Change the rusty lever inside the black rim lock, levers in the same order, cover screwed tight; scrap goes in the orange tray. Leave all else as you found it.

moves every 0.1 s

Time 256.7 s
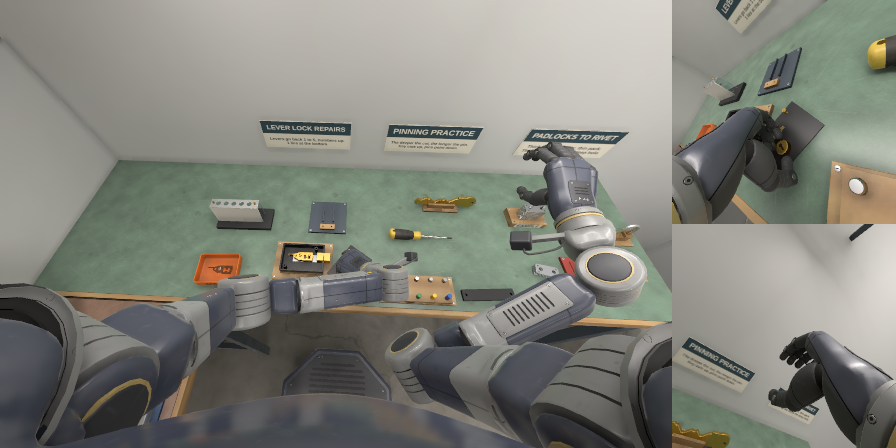C558 R595595344508564576507423564050t515514624i521579626m504579625r488580622l472582609e536626262 L512682326492600500558505419015t517474606i517432607m506456574r490460566l479461560e457620287 E503558

Lt501496500
Lt500499500i500505500
Lt499505500
Lt499503500i500502500
Lt500498499i500502499m500500499r500500499l500500499
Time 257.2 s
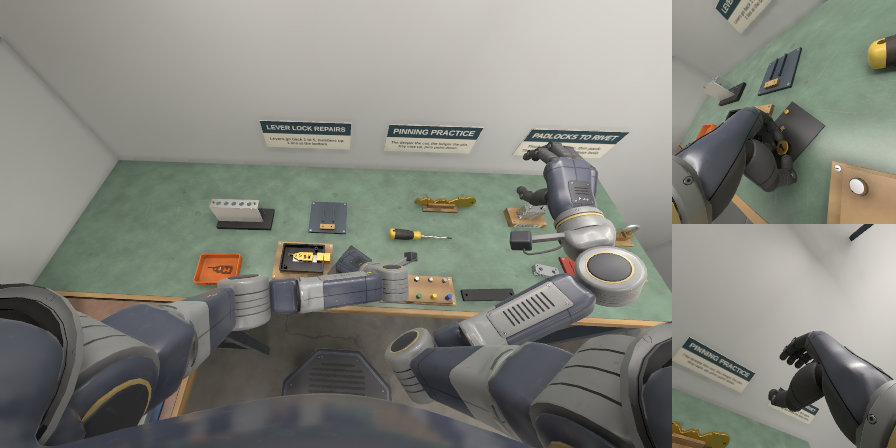C558 R595595344508564576507423564050t515514624i521579626m504579625r488580622l472582609e536626262 L512682326492600500558505419012t517474606i518437607m506456574r490460566l479461560e457620287 E503558

Lt501493497i501505497m500500497r500500497l500500497
Lt501491496i501508496m500500497l501500497
Lt501493497m500500497r500500497
Lt501491498i502509497m500500497r500500497l501499498
Lt501491497m500500497l501499498
